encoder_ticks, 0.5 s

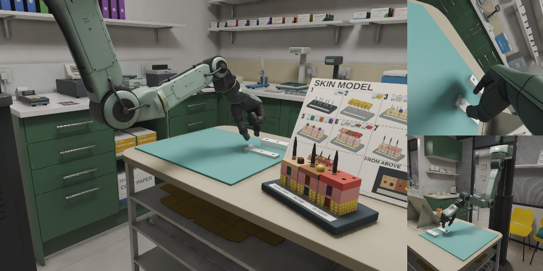R joints 7 10 100 -13 -70 -12, 647 -116 71, 1 -35 -94, 100 -3 3, 20, tips 19 29 149, 20 84 150, 8 53 89, -13 48 80. Torso joints 746. Base. Camera -218 -681 347, 71 65 -27, 67 -74 1
2125,2165,3187,1895,1255,1914,20,19,29,149,20,84,150,8,53,89,-13,48,80,746,0,0,2048

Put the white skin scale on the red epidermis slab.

2128,2155,3164,1896,1292,1921,20,19,29,149,19,84,150,8,53,89,-13,48,80,746,0,0,2048
